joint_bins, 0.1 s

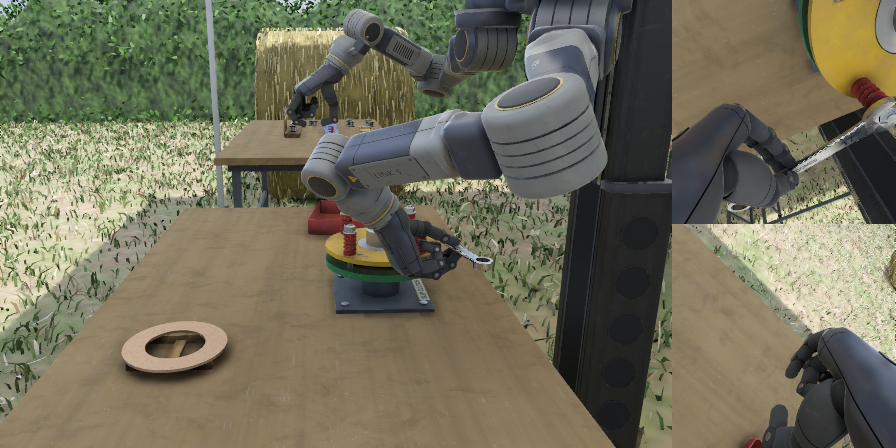R joints 79 77 -73 121 70 -79 28, 430 -272 272, 0 0 -100, 98 18 0, 17, tips 17 24 107, 17 70 108, 6 43 74, -10 40 66, -21 39 59. L joints 60 71 -109 100 108 -97 62, 220 170 146, -94 -31 -12, -11 -4 99, 0, tips 14 -40 124, 19 -55 125, 5 -55 125, -10 -37 59, -21 -37 54. Torso joints 643. Base. Camera 412 994 424, -2 -96 -28, -100 2 -1

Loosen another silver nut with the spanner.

129 128 128 128 128 128 128 46 128 128 128 128 128 128 128 128 128 128 128 128 128 128 128 138 127 125 135 127 133 135 1 128 128 128 128 128 128 128 128 128 128 128 128 128 128 128 128 128 128 128
